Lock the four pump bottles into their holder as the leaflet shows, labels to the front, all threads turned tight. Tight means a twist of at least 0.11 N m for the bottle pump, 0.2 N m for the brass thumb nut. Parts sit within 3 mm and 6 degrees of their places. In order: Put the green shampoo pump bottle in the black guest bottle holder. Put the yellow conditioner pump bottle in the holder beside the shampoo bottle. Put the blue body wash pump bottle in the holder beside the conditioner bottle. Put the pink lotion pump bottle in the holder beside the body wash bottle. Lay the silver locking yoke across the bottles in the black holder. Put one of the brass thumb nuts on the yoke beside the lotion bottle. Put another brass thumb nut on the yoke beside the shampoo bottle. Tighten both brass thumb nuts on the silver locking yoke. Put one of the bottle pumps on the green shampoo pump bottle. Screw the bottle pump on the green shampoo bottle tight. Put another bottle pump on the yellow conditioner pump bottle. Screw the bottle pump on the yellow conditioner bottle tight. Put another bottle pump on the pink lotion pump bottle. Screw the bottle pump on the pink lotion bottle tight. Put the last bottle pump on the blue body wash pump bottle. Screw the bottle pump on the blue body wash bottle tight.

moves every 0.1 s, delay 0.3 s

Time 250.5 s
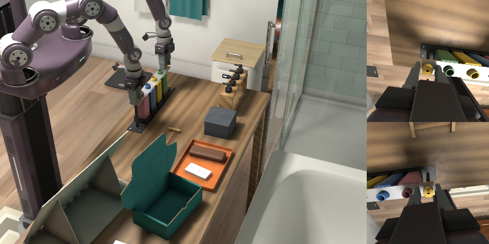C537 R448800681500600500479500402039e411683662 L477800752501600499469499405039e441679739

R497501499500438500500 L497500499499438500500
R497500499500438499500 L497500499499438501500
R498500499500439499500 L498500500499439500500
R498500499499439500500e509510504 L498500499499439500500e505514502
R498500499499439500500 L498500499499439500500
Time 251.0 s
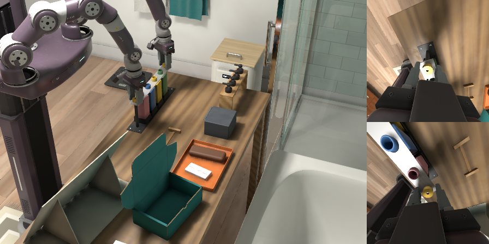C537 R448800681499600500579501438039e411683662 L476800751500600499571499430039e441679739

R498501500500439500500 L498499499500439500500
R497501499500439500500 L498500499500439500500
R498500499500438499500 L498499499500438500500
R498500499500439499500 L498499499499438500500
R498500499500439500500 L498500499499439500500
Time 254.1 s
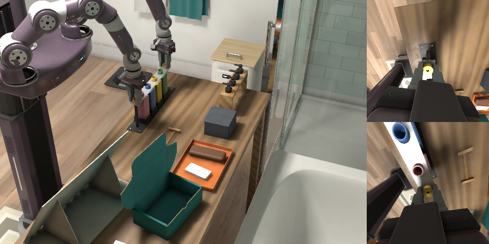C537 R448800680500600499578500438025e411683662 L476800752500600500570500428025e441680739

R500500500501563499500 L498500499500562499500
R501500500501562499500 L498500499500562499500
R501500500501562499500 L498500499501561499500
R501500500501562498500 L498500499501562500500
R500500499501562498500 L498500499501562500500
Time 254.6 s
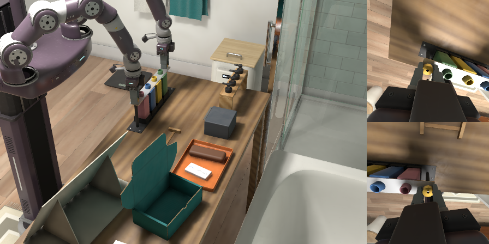C537 R448800681499600499479499402025e411683662 L476800752500600499468499405025e441680739

R500500499501562499500 L498500499501561499500
R500500499501562499500 L498500499501561499500
R500500499501562499500 L498500499501561499500
R500500499501562499500 L498500499500562499500
R499500499501562499500 L498500499500562499500
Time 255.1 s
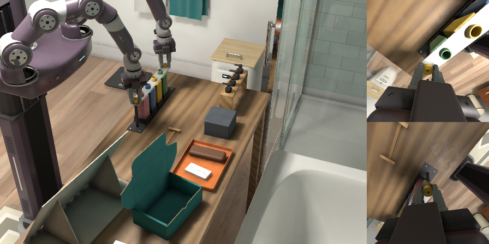C537 R448800681499600500403499475025e411683662 L476800752499600499401499487025e441680739

R499500499501558499500 L498500499500558499500
R499500499500538499500 L498500499500537499500
R499500499500515499514 L498500499500514499514
hold
hold
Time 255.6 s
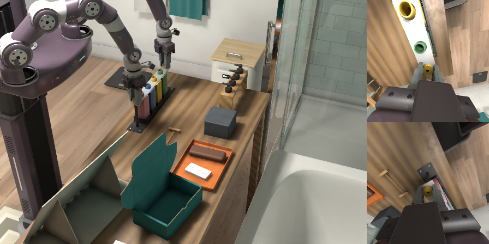C537 R448800681500600500431500572025e411683662 L477800752499600499440500580025e441680739

L498499499
R497501499500496500500 L498499499500496500500
R497500499500477500500 L498499499500476500500
R497500499499456500500 L498500499500454500500
R498500499499445499500 L498500499500442500500
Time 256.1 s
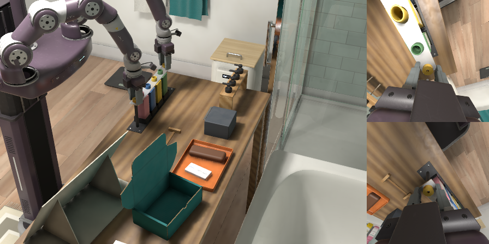C537 R449800681500600500435500576039e411683662 L476800751499600499444500583039e441680739

R498501499500443500500 L498500499500440500500
R498501499500443500500 L498500499500440500500
R498500499500443500500 L498500499500440500500
R498500499499443499500 L498499499500440500500
R498500499499443499500 L498499500500440500500
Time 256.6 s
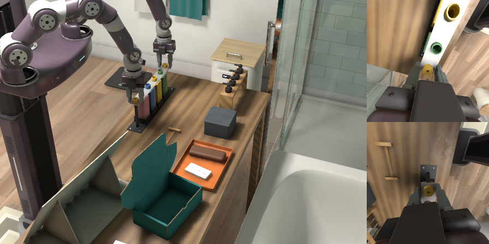C537 R448800681500600500400500503039e410683662 L476800751500600499401500510039e441680739

R497500499499443500500 L498499500500440500500
R498500499500443500500 L498500499499440500500
R498500499500443500500 L498500499499440500500
R498501499499444500500 L498500499500440500500
R498500500499444500500 L498500499500440500500
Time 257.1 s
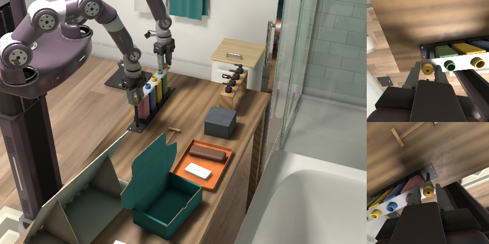C537 R448800681500600500446500416039e410683662 L476800752500600500444499417039e441680739

R498500500499443500500 L498500499500440500500
R498500499500443500500 L498500499499440500500
R498501499500443500500 L498499499499440500500
R498500499500443499500 L498499499500440500500
R498500499499447499500 L497500499500440500500
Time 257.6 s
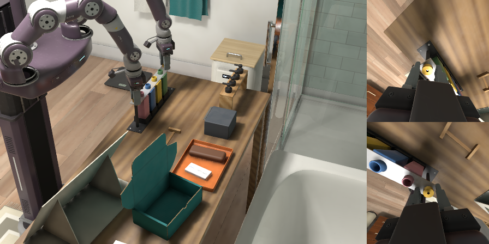C537 R448800681500600500544500410039e410683662 L477800752499600500547500412039e442680739

R497500499499466500500 L497500499500440500500
R498501499500487500500 L497500500499440500500
Re507512503 L498500499500440500500e505514503
R498500499 L498500499500440500500
L499499499500440500500
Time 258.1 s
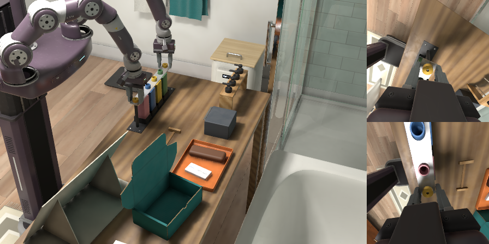C537 R448800681500600500595500470039e410684662 L476800751499600500600501500039e442680739

L498499499500444500500
L498500499500464500500
hold
L498500499500498499500
hold
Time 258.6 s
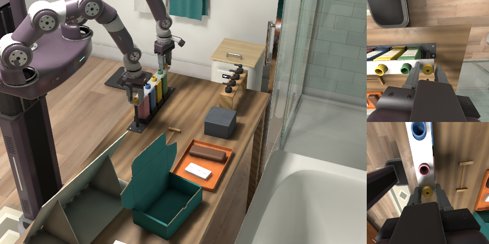C537 R448800681500600500595500470039e410683662 L476800751499600499551501586039e441680739

hold
R496501498
R496501497500500500473 L498499500500500500473
hold
R497500499
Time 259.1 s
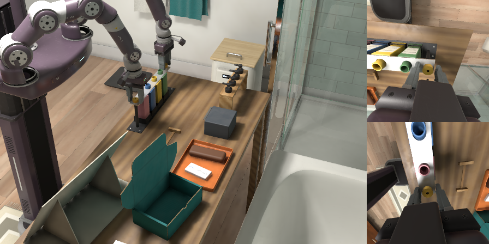C537 R448800681500600500595500470039e410683662 L476800751500600499547501588039e441680739

hold
R497500499500503500500 L498500499500504500500
R497500499500522500500 L498500499501524500500
R497500499500542500500 L498500499501547500500
R498500499500553500500 L498500499501558500500
R498500499500556500500 L498500499500561499500
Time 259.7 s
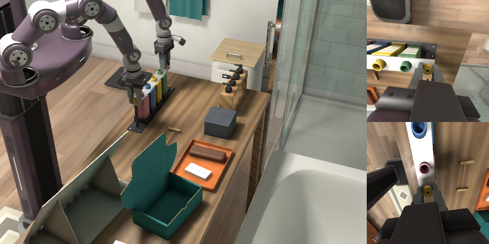C537 R448800680500600500595500469026e410683662 L476800752500600499548501587025e441680739

R498500499501555500500 L498500499500560499500
R498500499501555500500 L498500499501560499500
R498500498501555500500 L498500499501561499500
R498500498501556500500 L498500499501561499500
R498500498501556500500 L498500499501561500500
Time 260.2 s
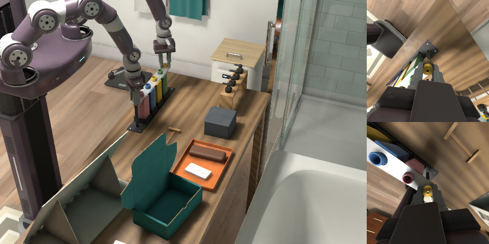C537 R448800680500600500536500407026e410683662 L476800752499600499600501509025e441680739

R498500498501554500500 L498500499501560500500
R498500497501548500500 L498500499501561500500
R498500497501542500500 L498500499501561499500
R498500497500538499500 L498500499501561499500
R498500497500537499500 L498500499501560500500
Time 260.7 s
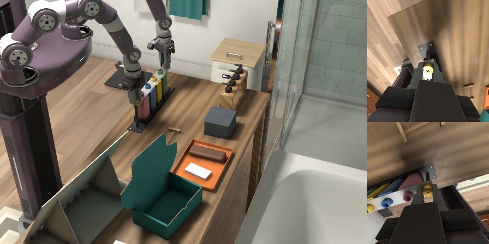C537 R448800681500600500441500419026e410684662 L476800752499600499554500416025e441680739

R498500497500537500500 L498500499501560500500
R497500497500538500500 L498500499501560500500
R497500497500538500500 L498500499501552499500
R497500498500539500500 L498500499501543499500
R497500499500538500500 L498500499501538499500
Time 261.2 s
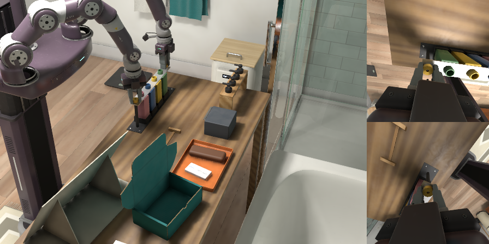C537 R448800681500600500403500476026e410684662 L476800752499600499450499413025e441680739

R497500499500535500500 L498500499500537499500
R498500499500523500500 L498500499500537499500
L498500499500537499500
L498500499501538499500
L498500499501538500500
